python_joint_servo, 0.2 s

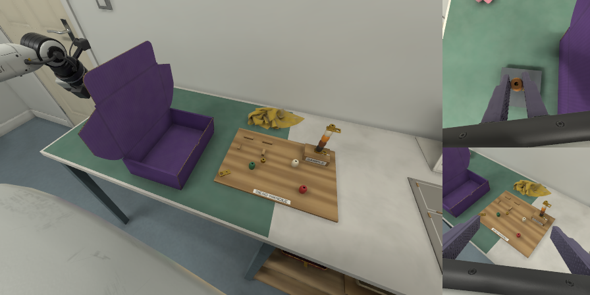R joints 71 62 -20 134 -82 89 34, 397 -168 428, 57 52 -64, 61 -78 -9, 128. L joints 69 91 -72 86 -97 60 16, 474 640 171, 44 16 -88, 33 -94 0, 22. Torso joints 388. Base. Head 27 47. Camera 141 36 557, 61 31 -73, 45 -89 0
right.servo_j([1.243, 1.078, -0.353, 2.338, -1.437, 1.554, 0.602])
right.gripper.move(0.128)
left.servo_j([1.204, 1.593, -1.252, 1.496, -1.690, 1.054, 0.281])
left.gripper.move(0.022)
torso.move(0.388)
base.move(0.000, 0.000, 0.000)
head.move(0.470, 0.820)

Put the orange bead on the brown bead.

left.servo_j([1.195, 1.592, -1.258, 1.494, -1.689, 1.038, 0.283])
left.gripper.move(0.000)
head.move(0.468, 0.820)
